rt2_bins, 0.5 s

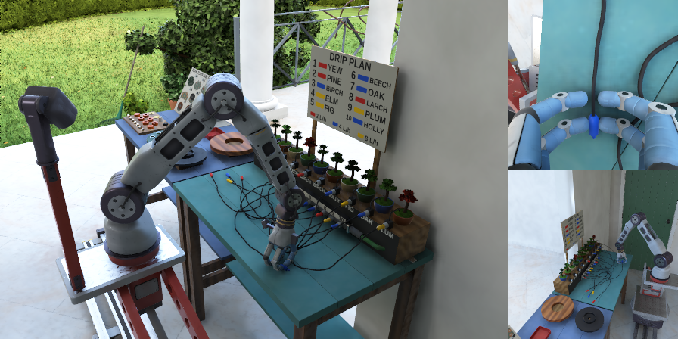R 24 -385 0, -6 19 -98, 25 -95 -20, 11, tips 19 -14 131, 18 13 130, -18 14 130, -18 -13 131. Base. Camera -831 299 915, 73 -50 -46, -56 -83 0

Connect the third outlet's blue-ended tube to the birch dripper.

0 128 128 128 128 128 128 255 128 133 128 128 122 128 128 129 128 128 127 128 128 128 128
